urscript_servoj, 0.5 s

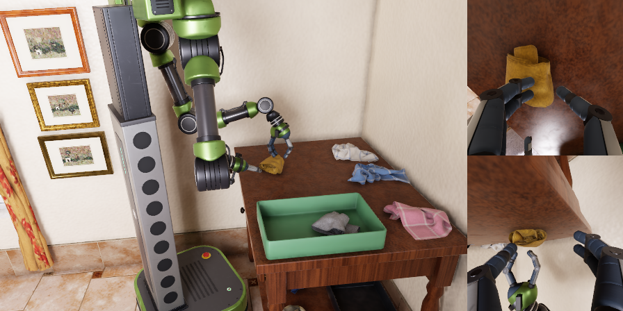R joints -69 -39 117 -67 -77 -16, 318 -63 824, 69 46 -56, -55 84 0, 89, tips 0 -54 145, 12 52 147, -12 53 146. L joints -29 8 97 19 -71 150, 494 -51 839, 0 1 -100, 52 -85 -1, 34, tips 0 26 145, 12 -25 147, -12 -25 147. Torso joints 629. Base. Camera -327 -1252 1542, 39 81 -43, 89 -46 -5
servoj([-1.2108, -0.6731, 2.0406, -1.1609, -1.3504, -0.2838]) # right
rq_move(74) # right
set_thumb([0.000, -0.054, 0.145]) # right
set_index([0.012, 0.052, 0.147]) # right
set_middle([-0.012, 0.053, 0.146]) # right
servoj([-0.5131, 0.1480, 1.7004, 0.3319, -1.2368, 2.6221]) # left
rq_move(185) # left
set_thumb([0.000, 0.026, 0.145]) # left
set_index([0.012, -0.025, 0.147]) # left
set_middle([-0.012, -0.025, 0.147]) # left
set_torso([0.629])
set_base([0.000, 0.000, 0.0000])

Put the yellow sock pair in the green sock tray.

rq_move(75) # right
set_thumb([0.000, -0.054, 0.146]) # right
set_index([0.012, 0.053, 0.147]) # right
set_middle([-0.012, 0.053, 0.147]) # right
servoj([-0.4086, 0.2110, 1.7419, 0.3885, -1.4081, 2.5252]) # left
rq_move(174) # left
set_thumb([0.000, 0.029, 0.145]) # left
set_index([0.012, -0.028, 0.147]) # left
set_middle([-0.012, -0.028, 0.147]) # left
set_base([0.000, 0.000, 0.0002])
